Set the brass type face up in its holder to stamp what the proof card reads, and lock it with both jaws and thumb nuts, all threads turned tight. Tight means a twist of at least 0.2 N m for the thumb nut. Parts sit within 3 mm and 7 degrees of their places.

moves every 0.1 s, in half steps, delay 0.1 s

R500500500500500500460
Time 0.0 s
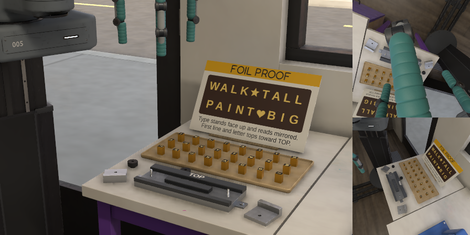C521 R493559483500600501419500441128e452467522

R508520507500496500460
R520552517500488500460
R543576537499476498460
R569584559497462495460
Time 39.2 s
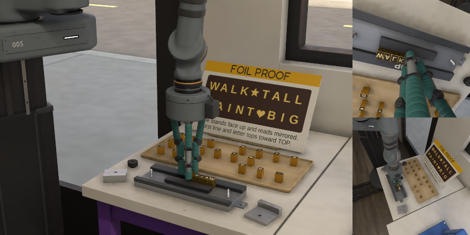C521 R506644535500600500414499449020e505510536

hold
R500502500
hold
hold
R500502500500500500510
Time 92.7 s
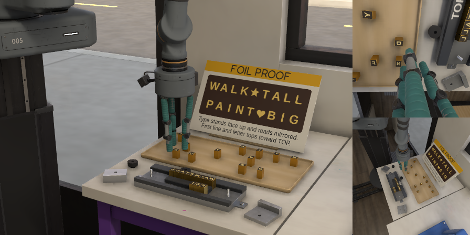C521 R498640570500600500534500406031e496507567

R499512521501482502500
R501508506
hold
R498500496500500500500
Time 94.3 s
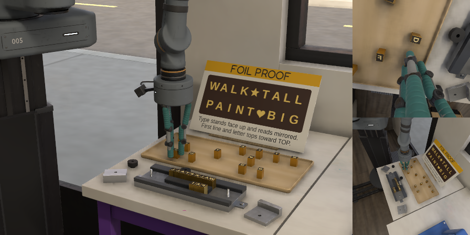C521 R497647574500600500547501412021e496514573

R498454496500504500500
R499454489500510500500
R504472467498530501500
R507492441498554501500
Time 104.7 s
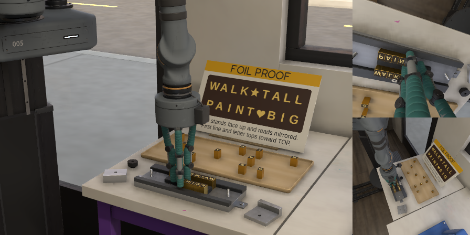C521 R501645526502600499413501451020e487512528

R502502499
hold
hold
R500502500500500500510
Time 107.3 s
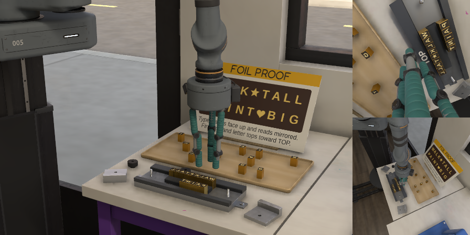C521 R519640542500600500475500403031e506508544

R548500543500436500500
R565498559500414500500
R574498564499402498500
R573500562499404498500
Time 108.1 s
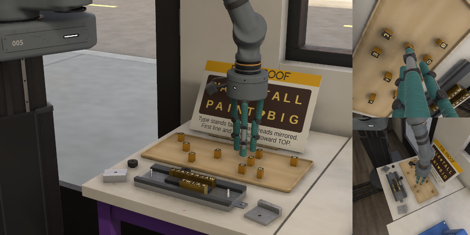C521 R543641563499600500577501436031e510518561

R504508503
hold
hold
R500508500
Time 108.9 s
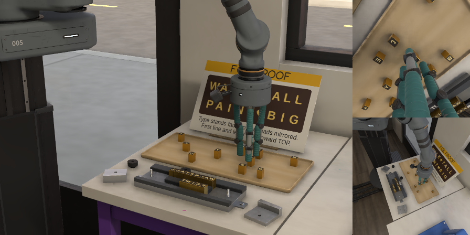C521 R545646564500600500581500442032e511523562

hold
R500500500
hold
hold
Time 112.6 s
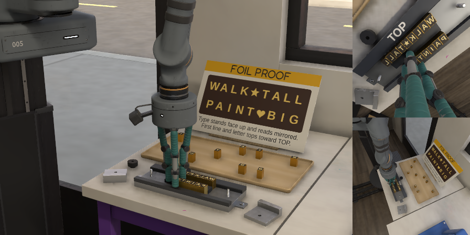C521 R499645528500600500586500448020e501511527

R500500500500500500506
hold
hold
hold
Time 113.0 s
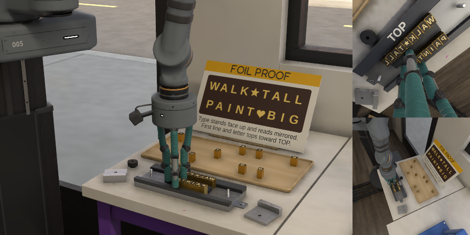C521 R499645528500600500586500448027e501511527

hold
R500486500
R500474500500500500504
R503474501
R511482504500504500500
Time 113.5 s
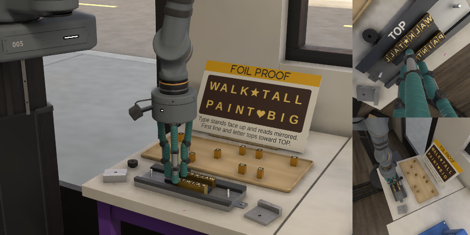C521 R499641528500600500586500448030e500509528

R534492510500516500500
R558498518501530502500
R584500525501542502500
R605500531500552500500
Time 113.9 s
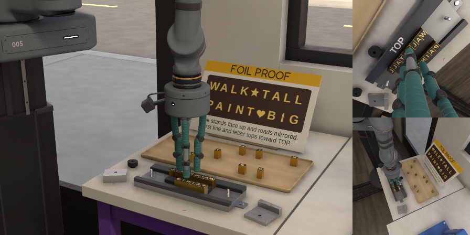C521 R508640531500600500576500435031e501506531

R613500535500556500500
R613498535499558498500
R613498534499558498500
R610500533501554497500
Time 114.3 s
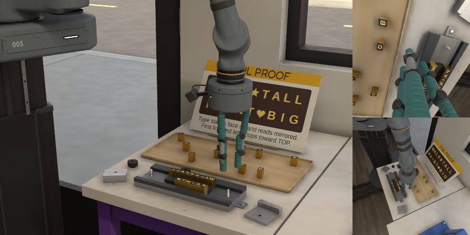C521 R533640539499600500541500409031e506511542

R591506526501546497500
R571512521498534496500
R544512512498520496500
R520512504501508497500
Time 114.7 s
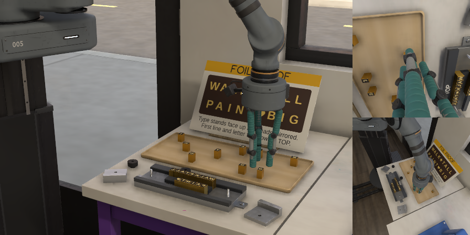C521 R551642545499600500511500401031e511523549

R506508499501502497500
hold
hold
hold
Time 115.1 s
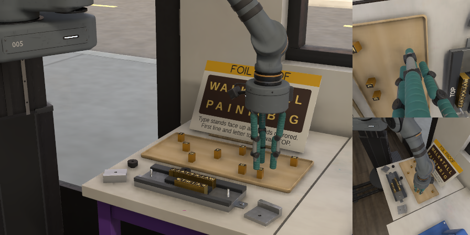C521 R552643544500600500509500400031e511526549

hold
R500508500
R501518502
R501524502
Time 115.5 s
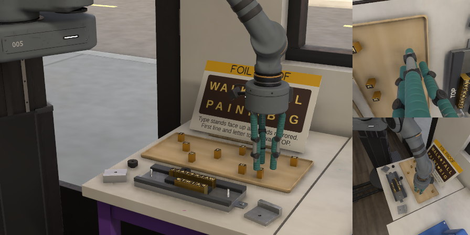C521 R552644545500600500509500400031e511526549

R501522502500502500486
R500514500
hold
hold
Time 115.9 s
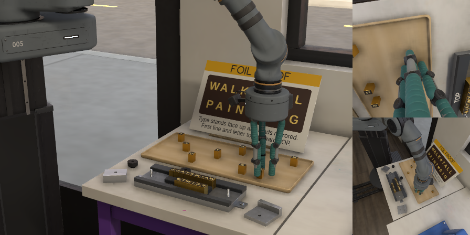C521 R552648545500600500508500400022e512531550

hold
hold
R500500500500500500494
hold
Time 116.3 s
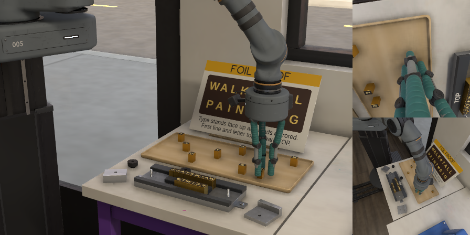C521 R552648545500600500508500400021e512531550

hold
R500482500
R500464500
R497452499500502500500
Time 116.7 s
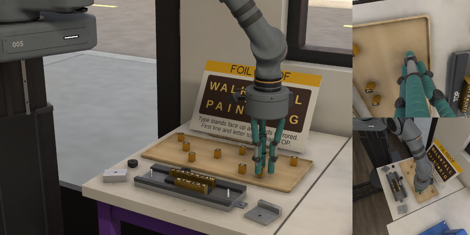C521 R552645545500600500508500400020e512529550

R493452499500510500500
R480468496500530500500
R465490493501554502500
R449500487501580502500
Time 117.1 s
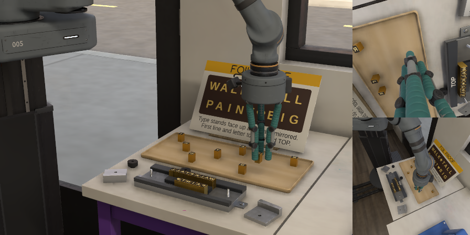C521 R549637544501600500491500400020e510519549

R437500486501598502500
R432500484501604502500
R430500485501608502500
R432500484501608502500
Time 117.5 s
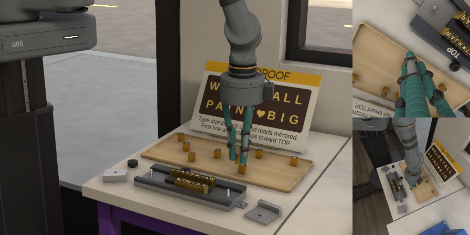C521 R535637541500600500426500433020e508512546

R429502484501608502500
R430502485501608502500
R432500484498610501500e484486490
R430500485499610503500e479490490
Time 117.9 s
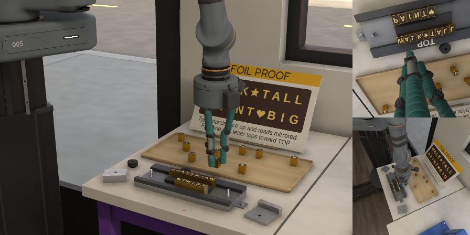C521 R520637537500600500401500510020e505506542

R431500487501606502500
R432500484500606500500
R434500484500604500500e472494476
R436502487501598502500e476498469
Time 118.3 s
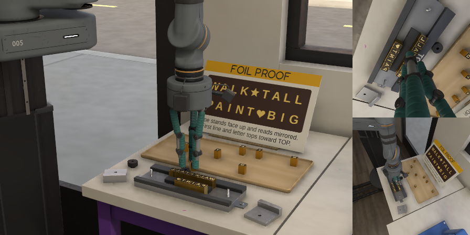C521 R505637534500600500439500580020e500504538

R438504488501594502500
R459510485500570500500
R479516488500544500500
R495518494501522502500
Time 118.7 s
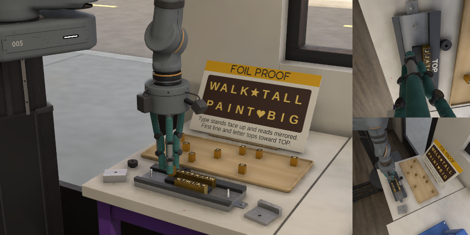C521 R494639531500600500495500600020e494505532

R504516496
R504510498
hold
hold
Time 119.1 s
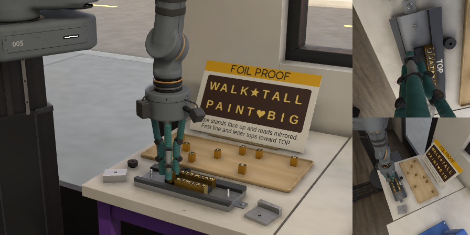C521 R495642531500600500501500600020e495508531

R500500500
R504504498
R505508497
R505508497
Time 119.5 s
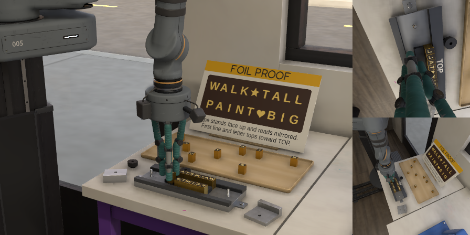C521 R495642530500600500501500600020e495508530

R505510497499500498500
R504510498
R502508499
R502506499
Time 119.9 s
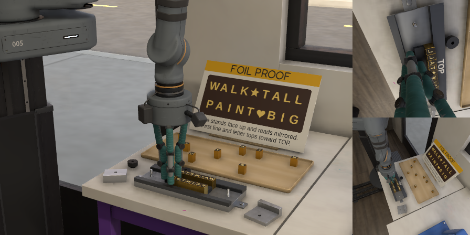C521 R496644530500600500501500600020e495511530

R502504499
hold
hold
R502502499500500500510
R502502499500500500506
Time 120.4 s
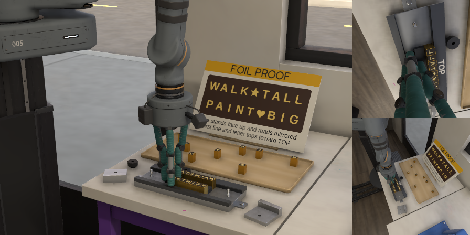C521 R496645530500600500501500600020e496511530

hold
hold
hold
hold
R500498500
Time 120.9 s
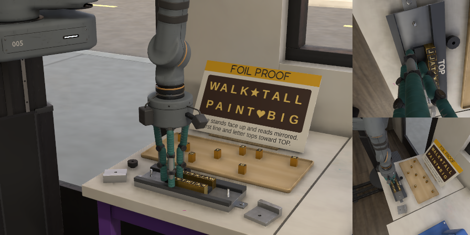C521 R496645530500600500501500600027e496512530

R500484500
R498472501500500500505
R500476504500496500500
R500484513500490500500
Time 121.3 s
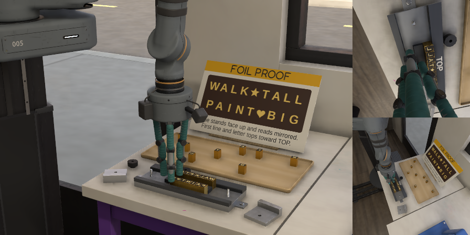C521 R496641530500600500501500600029e495508531

R503492538500470500500
R504498567500448500500
R507502599498424501500
R508502621498406501500
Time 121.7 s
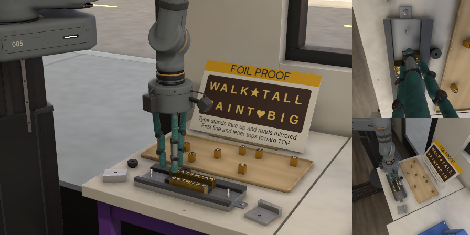C521 R497640541500600500471500596031e497506537

R508500630500398500500
R507500632501398502500
R507500631501398502500
R507500632500396500500
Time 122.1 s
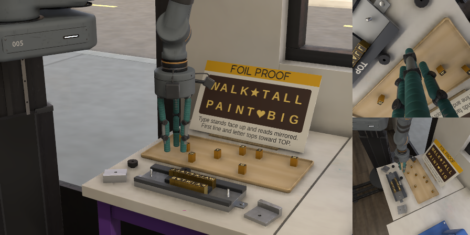C521 R498640569500600499412500548031e505507564

R507500632502398499500
R507500626502402499500
R505504605502416499500
R506510580502436499500
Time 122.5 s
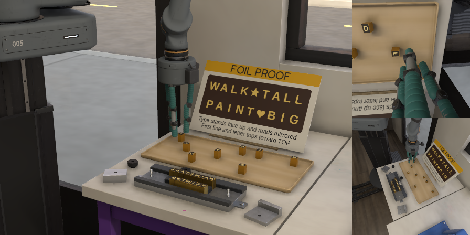C521 R500640597500600499404500474031e504507595

R504512545501462502500
R503510519501484502500
R502506504502496499500
hold
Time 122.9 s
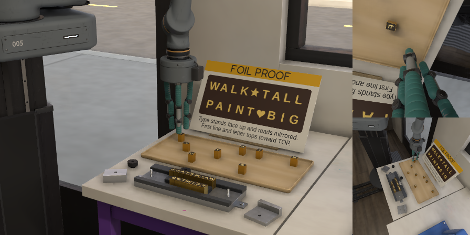C521 R500642606500600499413499450032e502509606

hold
R500500500
R500502500
R498510501
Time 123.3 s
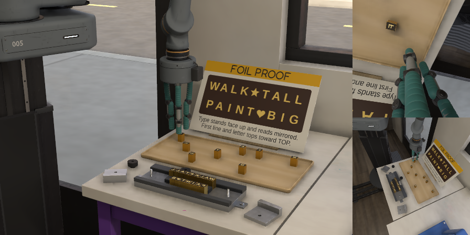C521 R500642606500600500413500450032e502509606

R499518503
R501520502
R500520500500500500485
R500514500
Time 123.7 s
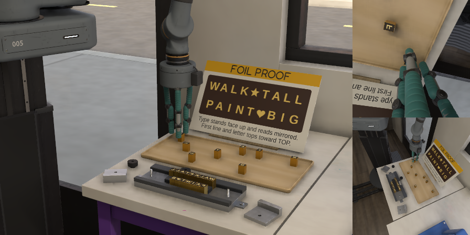C521 R500646606500600500413500450031e503512607

R500506500
hold
hold
hold
